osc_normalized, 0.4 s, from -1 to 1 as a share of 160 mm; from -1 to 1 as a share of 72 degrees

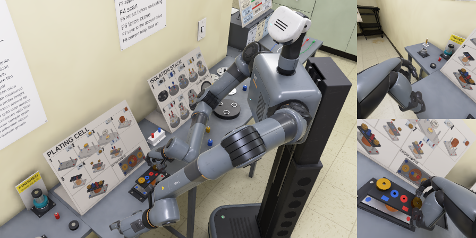R 525 20 57, 0 1 -100, 65 -76 0, 11, tips 17 27 108, 25 64 109, 6 45 63, -14 43 56. L 637 310 129, 24 -60 -77, -86 -50 12, 23, tips 17 -19 108, 26 -73 109, 6 -44 75, -13 -41 67. Base. Camera 505 948 1167, -6 -74 -67, -100 8 0

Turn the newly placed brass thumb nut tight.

[-0.004, -0.002, -0.001, 0.001, -0.002, -0.063, 1.00, 0.000, -0.031, 0.013, 0.003, 0.028, 0.020, 0.000, 0.000, 0.000, 0.000, 0.000, 0.000, 0.000, 0.000, 0.000, 0.000, 0.000, 0.000, 0.52, 0.000, 0.000, 0.000, 0.000, 0.000, 0.000, 0.000, 0.000, 0.000, 0.000, 0.000, 0.000, 0.000, 0.000, 0.000]
